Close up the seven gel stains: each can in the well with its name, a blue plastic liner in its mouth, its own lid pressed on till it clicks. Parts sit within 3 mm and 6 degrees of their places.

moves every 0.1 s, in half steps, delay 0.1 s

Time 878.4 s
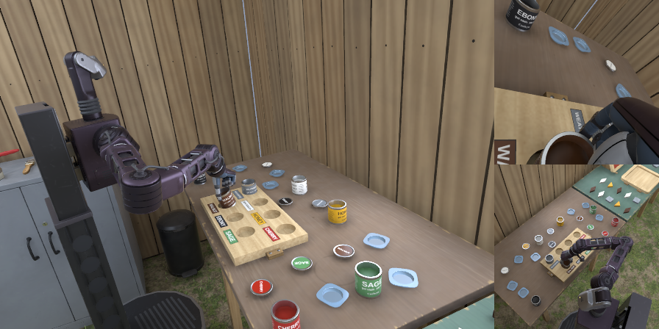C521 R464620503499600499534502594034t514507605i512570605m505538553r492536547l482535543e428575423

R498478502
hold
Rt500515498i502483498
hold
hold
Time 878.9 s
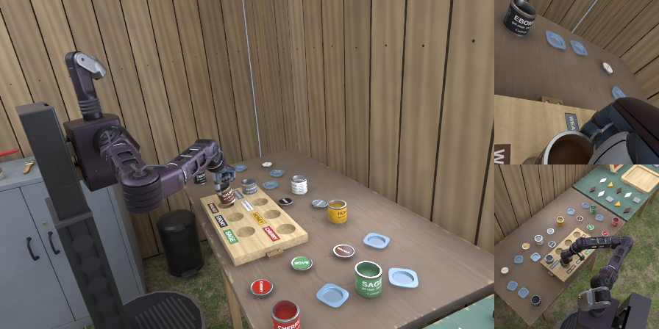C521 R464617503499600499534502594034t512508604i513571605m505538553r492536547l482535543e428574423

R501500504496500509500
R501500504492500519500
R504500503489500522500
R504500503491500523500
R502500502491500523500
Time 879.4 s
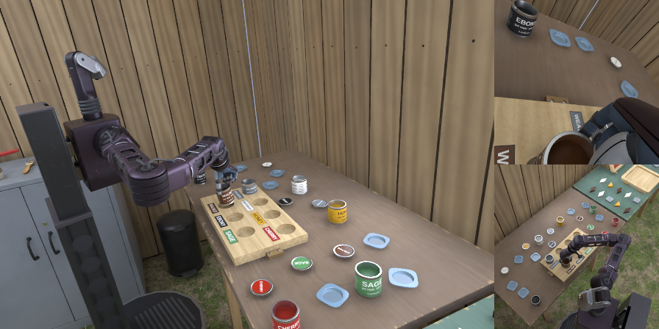C521 R464618503487599493533510594034t512508604i513570605m505538553r492536547l482535543e432572425

R502500502491500523500
R502500500493500515500
hold
hold
R498498502
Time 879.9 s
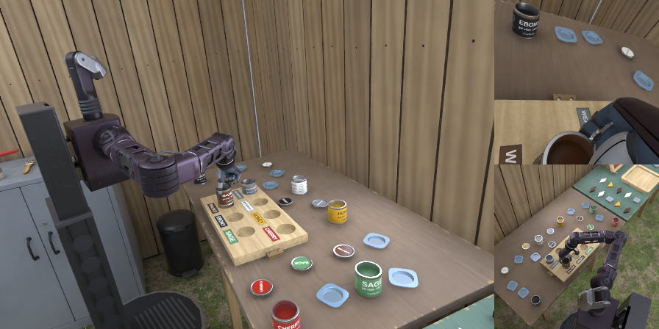C521 R464618503475596489531519593034t512508604i513570605m505538553r492536547l482535543e437569428

hold
hold
R500502500
R502506500t502516499i501484498
R500514500
R500518502
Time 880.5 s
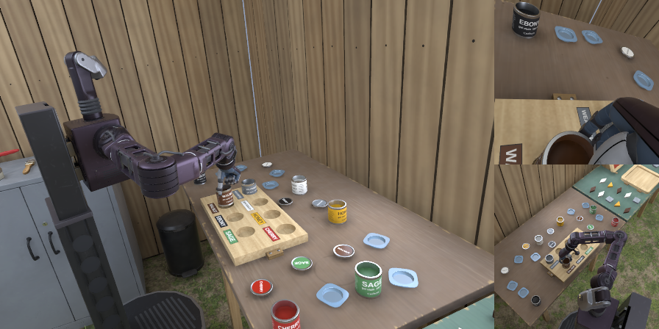C521 R464619503475596489531519593034t512508604i513570605m505538553r492536547l482535543e437569428

R498522502
R500524502
R498516502
hold
R498500502
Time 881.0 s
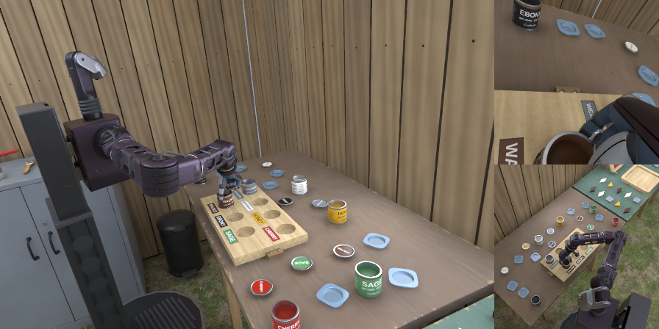C521 R464623503475596489531519593034t513508604i513570605m505538553r492536547l482535543e438569428

hold
hold
R500502502t500508500i500492500
R500504502t500499500i500499500
Rt500498500i500502500
R500498502t500496500i500504500
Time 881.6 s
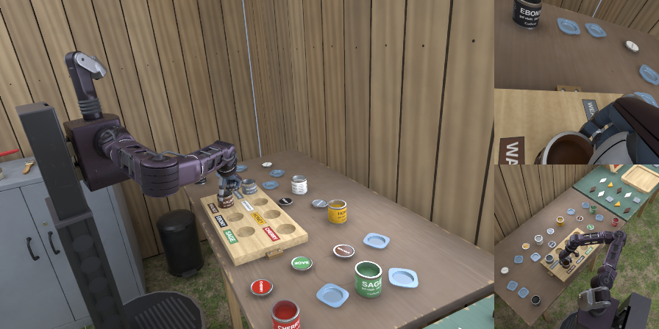C521 R464624503475596489531519593036t513506604i513572605m505538553r492536547l482535543e438569428

R500486502t500492500i500509500m500499502r500500501l500500501
R498474502t500498500i500503500m500499504r500498502l500499503
R497460504500498500500t500497500i500503500m500500505r500498505l500499502
R494452511502496500500m500500505r500499503l501499505
R483464531506488493500t500499500i500501500m500500505r500500503
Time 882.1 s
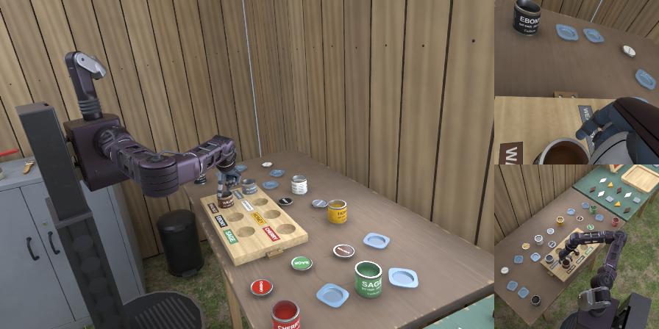C521 R464617504475596489530519594044t513500605i513578606m505537558r492534551l482534546e437568428

R471482551511480486500m500500504r500500502
R460494575514474480500m500500503
R452498592515472479500r500500502l500500501
R448500602513474478500
R448500604512480480500r500500502e562462568
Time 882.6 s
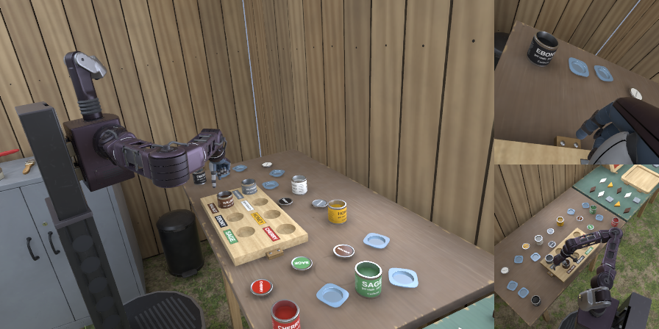C521 R455615522492600495512506599044t513500605i513578606m505537562r492534554l482533549e446564436

R446500605509488486500
R448498606506494491500r500500502
R448500606503502496500
R450500606502510498500
R448500606502518498500
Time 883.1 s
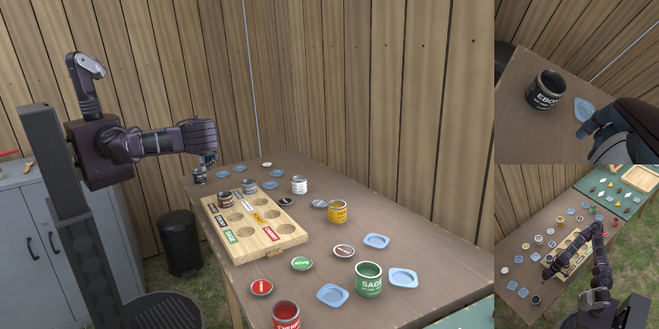C521 R443615548500600499509501600044t513500605i513578606m505537562r492534556l482533550e463555464

R448500604502522500500e533492648
R452500596502528500500e517496644
R458500585502530500500
R467506563502524500500
R480510539502516500500
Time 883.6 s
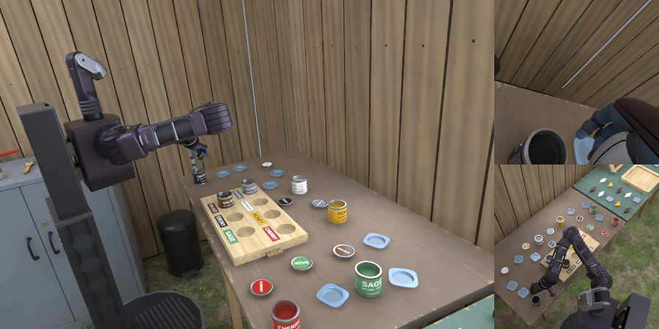C521 R432615570500600500530501595044t513500605i513578606m505537562r492534556l482533550e468554498

R490508516
hold
R498500500
hold
hold
hold
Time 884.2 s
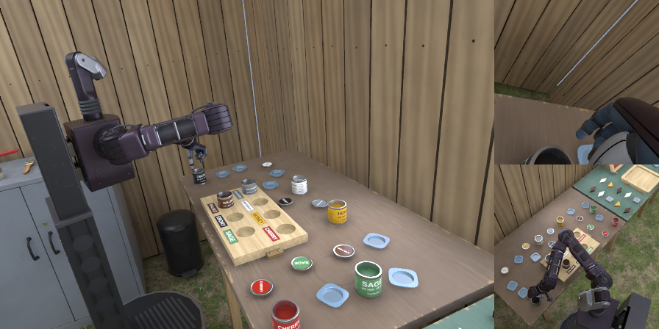C521 R431617572500600500533500594044t513500605i513578606m505537562r492534556l482533550e467556501

hold
R498500500
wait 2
R498514500
R498528500
R498538500
R498538500t500504500i500496500
R496534499
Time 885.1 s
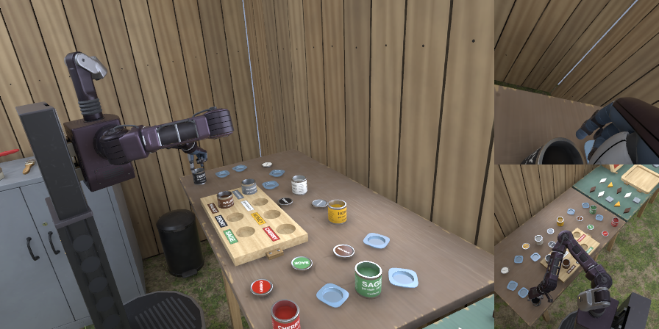C521 R431623572499600500533500594043t513501605i513577606m505537562r492534556l482533550e468561501

R496526501t500504500i500496500e498516508
R498514502t500501500i500499500
Rt500506500i500494500m500500499r500500499
Rt500502500i500498500m500500501
Rt500507500i500493500m500500499r500500498l500500499
Rt501511500i501489500m500500497r500500497l500500498
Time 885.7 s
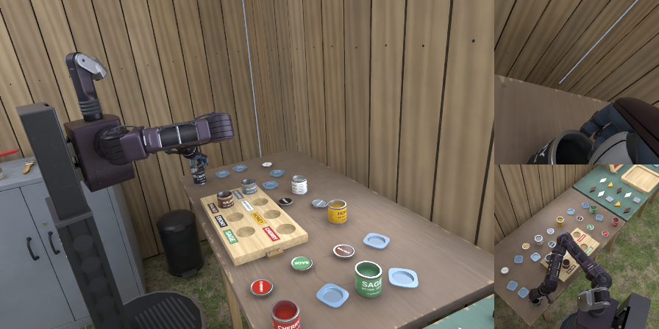C521 R431627572499600500533500594035t513507605i513572606m505537562r492534555l482533549e468563502

R498498500t501513499i501486499m500500497
R500486498m500500497r500500498l501500498
R503470495t501515498i501485498m500500497r500500498l501500498
R512442480500498500500t501516498i501484498r500500498
R524422462498496500500i501485498m500500497r500500498l500500498
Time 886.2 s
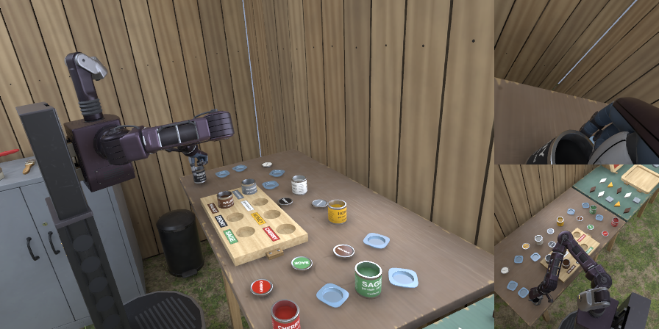C521 R432621570499600500533500595032t513508605i513570606m505537557r492534551l483533546e468559498

R540420443498496500500e494438401
R549430429500496500500t500516498m500500498r499500498l500500498e484452380
R556452416m500500498r499500498e478480359
R556474407500500500500e468506359
R557488403498504500500e459524361
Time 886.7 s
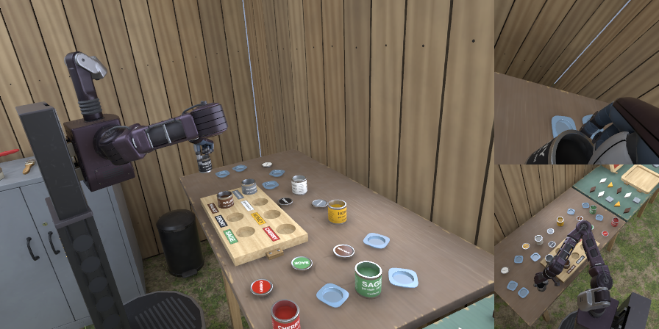C521 R445607552499600501530500595032t512509604i513570606m505537554r491534549l482534544e464551468

R556496399498508500500m500501499r500501499l500501499e446534366
R554498397498514500500
R550500396500518500500
R548498396498522498500
R545500393498526498500
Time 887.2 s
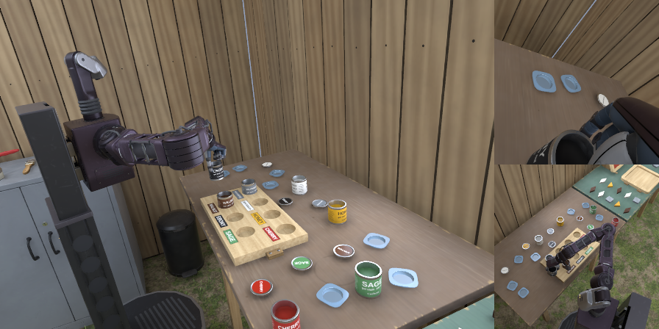C521 R458606526500600501542500591033t512509604i513570606m505538553r492534548l482534543e447562437

R543500392498532500500
R539500390498536500500e407564436
R536498393498538500500
R531500398498540500500
R528508404498542500500e423528468
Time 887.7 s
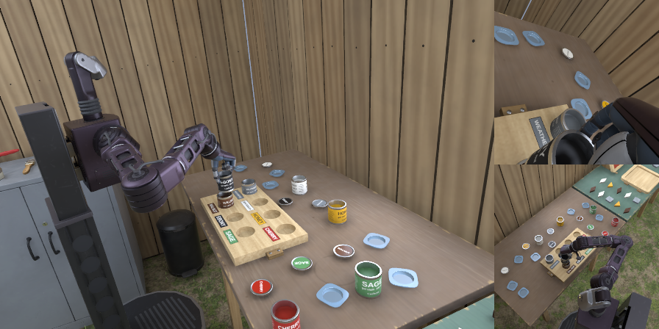C521 R468606499500600501567499575033t512509604i513570606m505538553r492534548l482534543e425576421

R523518409498542500500e424508470
R519536420498538500500e432500476
R513550439498530500500e446498483
R510550461498520500500e465506491
R506538481498512500500
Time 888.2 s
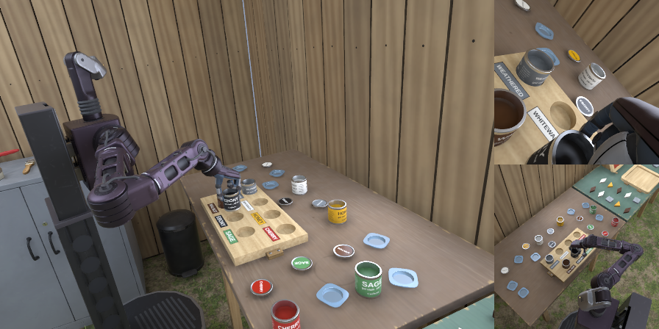C521 R472615480500600500585500553033t512509604i513570606m505538553r492534548l482534543e410578416

R503518495
R500506500t502515498r500501499l500501500
hold
hold
hold
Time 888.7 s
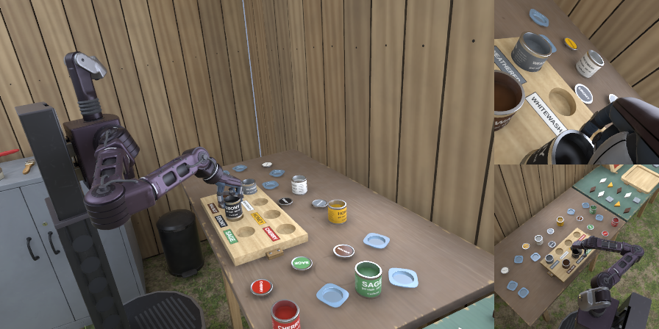C521 R472618479500600500586500551033t513508604i513570605m505538553r492535547l482535543e409578416

hold
R501498506
hold
hold
hold
R500502502
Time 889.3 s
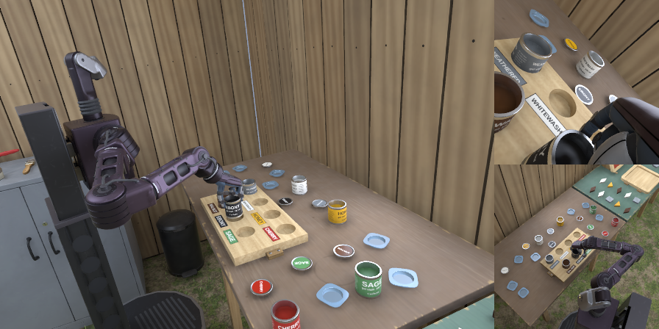C521 R472618480500600500586500551033t513508604i513570605m505538553r492535547l482535543e410578416

R500508502
R500514502
R500518502
R500522502
R499526504
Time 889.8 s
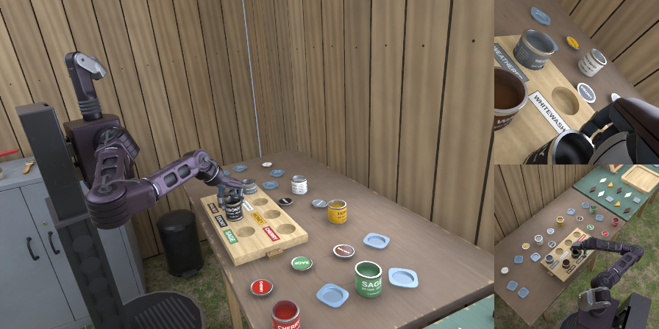C521 R472620480500600500586500551033t513508604i513570605m505538553r492535547l482535543e409578416

hold
R498506502
R498500502
Rt500515499r500501500
hold
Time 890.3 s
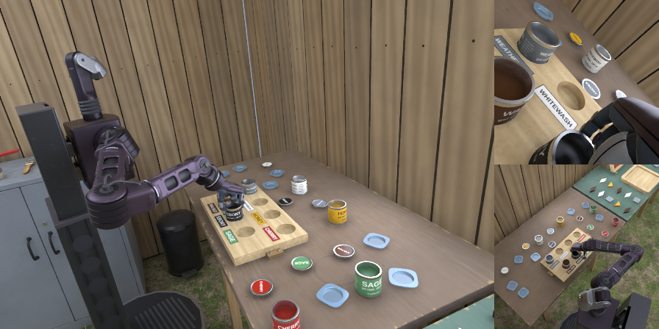C521 R472624480500600500586500551033t513508604i513570605m505538553r492535547l482535543e409578416

R500500502t500508500i500492500
R502502502t501500500i500501500r500499500
R502504502t500498500i500502500
Rt500496500i500504500
R500492502t500493500i500507500m500499502r500500501l500500501
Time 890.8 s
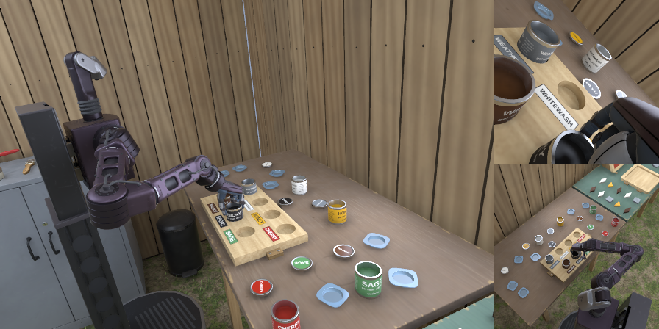C521 R472625480500600500586500551036t513506605i513572606m505538553r492535547l482535543e410578416

R498478502t500494500i500506500m500499505r500498503l501497503
R498462498m500498506r500499505l500499503e498502502
R502450492500504500500t500499500m500499506l500498504
R508456473500510500500m500500505r500500502
R515476446500518500500r500500502l501499503
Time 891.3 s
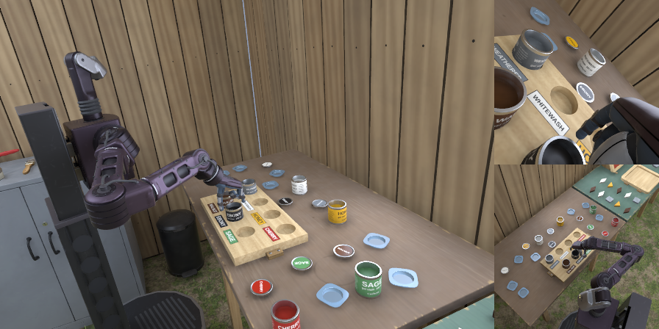C521 R473617479500600500587500549044t513500605i513578606m505536560r492534552l482533547e408578416

R523492417500526500500e458510493
R530498396500532500500r500500502e456512495
R531500388500534500500r500500502l500500501e460510496
R532500382498536500500e470506498
R532500384498536500500e480502498
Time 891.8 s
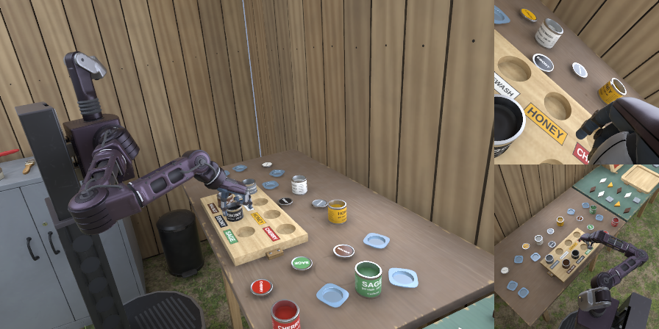C521 R479615455500600501596500527044t513500605i513578606m505536562r492534555l482533550e399580415

R532498384498536500500e490502500
R532500384498536500500e498500500
R532500384498536500500e508496500
R532500386498536500500e514498501
R532498384498538500500
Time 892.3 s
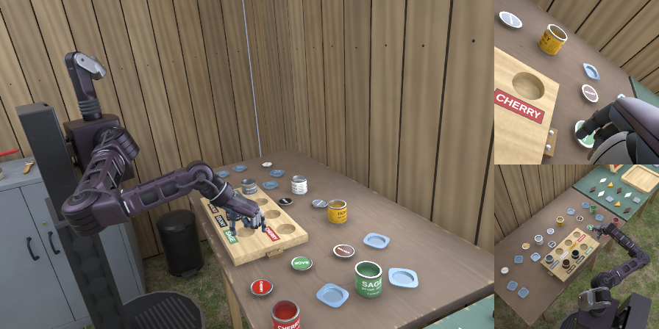C521 R487615425500600501600500496044t513500605i513578606m505536562r492534555l482533550e398580415

R534498384498538500500
R534500386498536500500
R534500386498536500500e552492507
R534498386498536500500
R534498386498536500500
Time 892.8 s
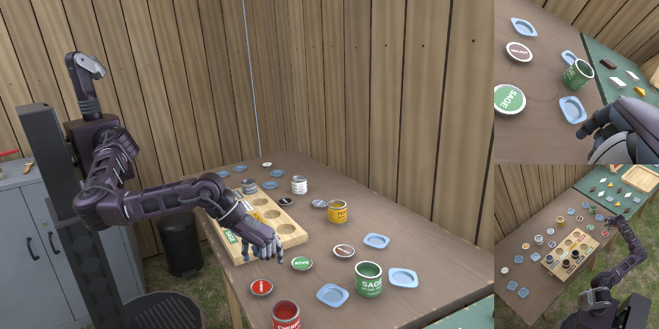C521 R494615396499600501594501465044t513500605i513578606m505536562r492534555l482533550e409577416

R532498392496534499500
R528502414496528499500
R521508439496520499500
R511508466496512499500
R505504487
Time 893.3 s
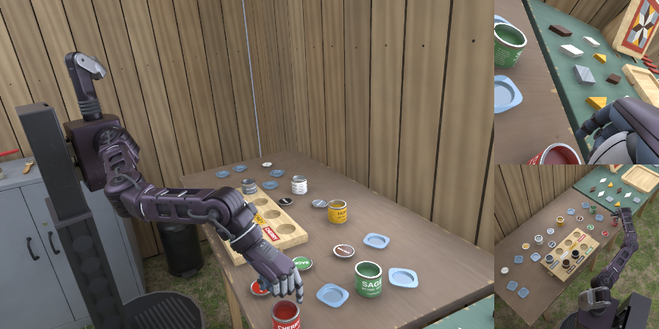C521 R501616373500600501583501445044t513500605i513578606m505536562r492534555l482533550e424573421

R502498500498502500500
hold
hold
R499514504
R499528506
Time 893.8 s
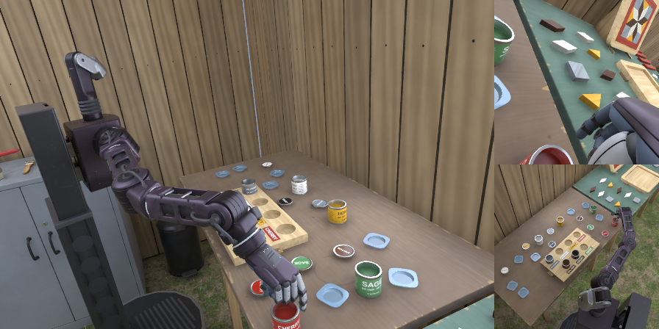C521 R501617372500600500582500443044t513500605i513578606m505536562r492534555l482533550e425573421

R499536506
R499536506t500504500i500496500
R497532504
R497524504t500504500i500496500
R497512504t500501500i500499500
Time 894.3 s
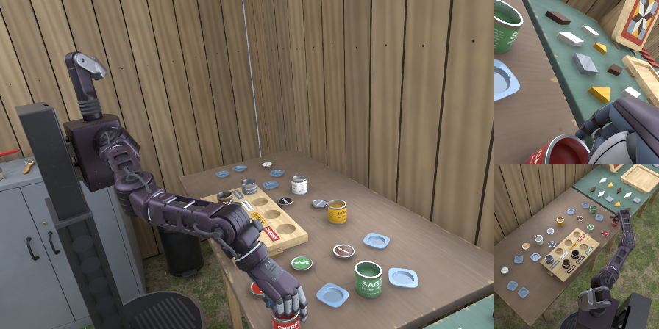C521 R501625373500600500582500443040t513503605i513575606m505536562r492534555l482533550e425575422

R499502504t500506500i500494500m500500499l500500499
Rt500502500i500498500m500501500l501500500
Rt500507500i500493500m500500499r500500499l500500499
Rt500511500i500489500m500500497r500500497l501500498
R497496504t500514499i501486499
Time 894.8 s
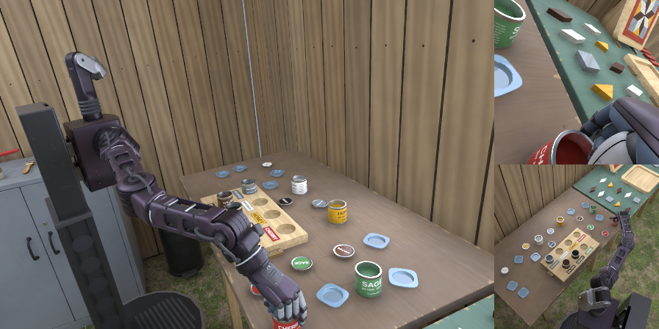C521 R501627373500600500582500443034t513507605i513571606m505537561r492534554l482533549e426576422

R499484506l501500498
R500468512500498500500t501515498i501485498m500500497r500500498l500500498
R501452535500494500500r500500498
R504444560500492500500m500500497r500500498l500500498
R506456589500488500500
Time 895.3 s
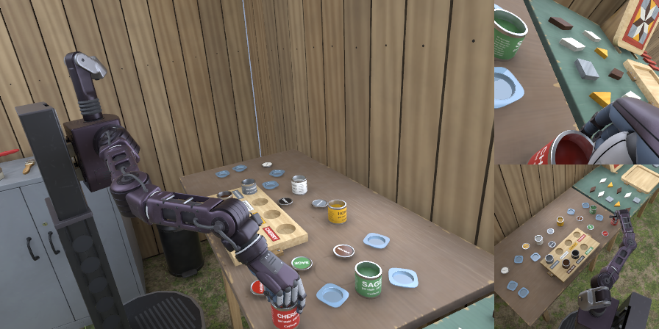C521 R502619378500600500584500446033t513507604i512569605m505537556r492533551l482533546e421574419

R510476610500484500500t501516499m500500498r500500498l500501498e468508489
R512494621500482500500
R515498624500480500500m500500498r500501498
R515500628502480500500
R513500625502480500500
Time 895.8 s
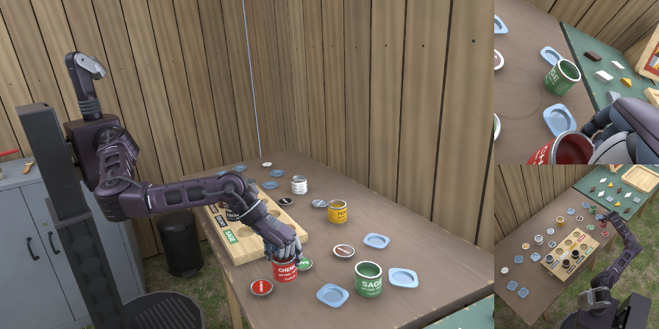C521 R505616406500600499591499459033t513507605i512570605m505537554r492534548l482534544e416575417

R513500625502482500500t500516499m500501499r499501499l500501499
R513500623502482500500e527500510
R515500628502480500500
R515498626500480500500
R513498617500482500500
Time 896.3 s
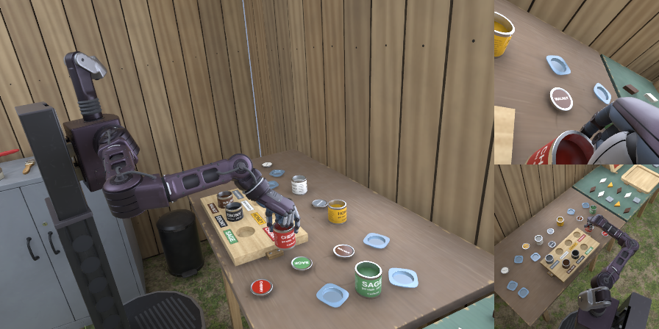C521 R509616437500600500597500474033t513507605i512570605m505538553r491535547l482535543e422573420

R511500606500484500500r500501499
R508506581502488500500
R505510554502492500500
R501508525
R500502510500498500500
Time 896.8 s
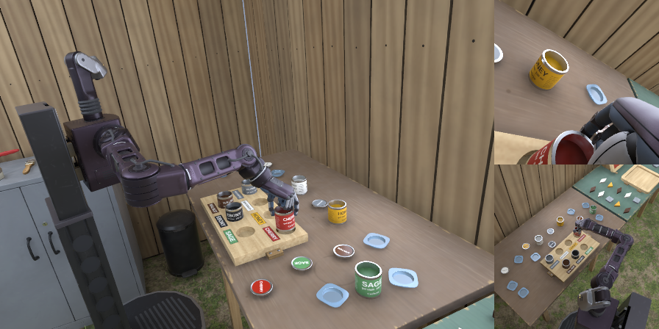C521 R511618455500600500599500483033t513507605i512570605m505538553r491536547l482535543e429571423

hold
hold
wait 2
R498498500
hold
hold
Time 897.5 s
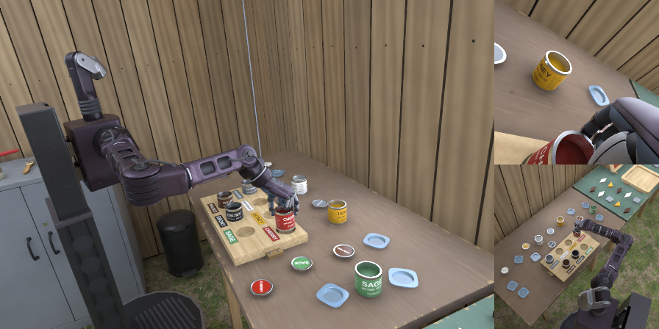C521 R511618455500600500599500483033t513507605i512570605m505538553r491536547l482535543e429571423

hold
R498502502
R498508502
R498512502
R498516502
R500522502
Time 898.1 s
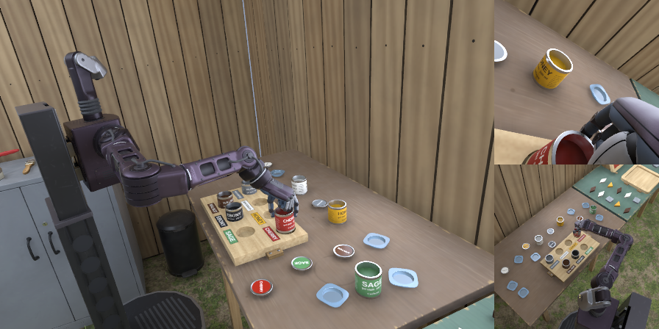C521 R510620455500600500599500483033t513507605i512570605m505538553r491536547l482535543e429571423

R500526502
R500518502
R498506502
hold
hold
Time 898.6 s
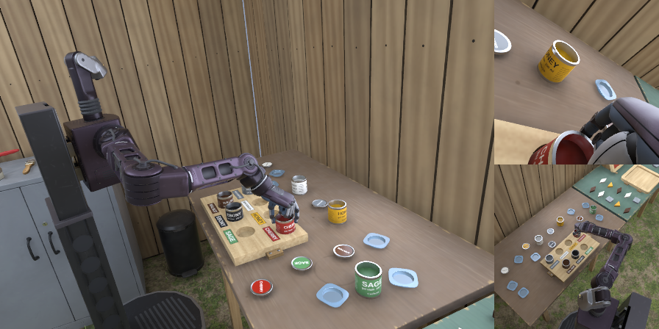C521 R510624455500600500599500483033t513507605i512570605m505538553r491536547l482535543e429570423

hold
R500502502t500508500i501493500
Rt499500500i500499500
R500502502t500498500i500502500
R500498502t500496500i500504500
